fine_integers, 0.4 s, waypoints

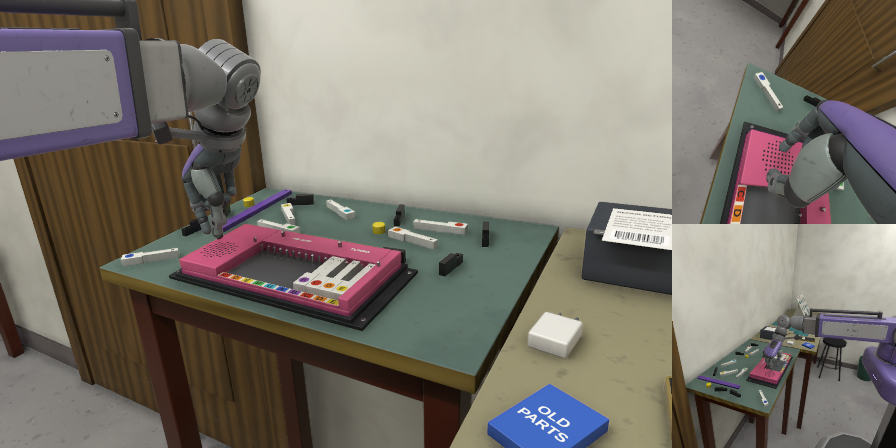R 585 31 939, -9 -12 -99, 47 87 -15, 8, tips 15 29 121, 15 70 122, 7 36 85, -9 31 76, -18 32 68. Base. Camera 31 -453 1214, 83 42 -37, 43 -90 -7
58523,3130,93905,-7646,-29771,2173,846,1505,2942,12107,1534,7021,12234,652,3554,8493,-874,3098,7639,-1800,3174,6846,0,0,0

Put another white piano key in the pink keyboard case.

58995,18542,90700,-13308,-27665,2039,1266,1501,2569,12165,1528,6974,12335,568,3651,8702,-881,3131,7858,-1741,3241,7113,1,1,0
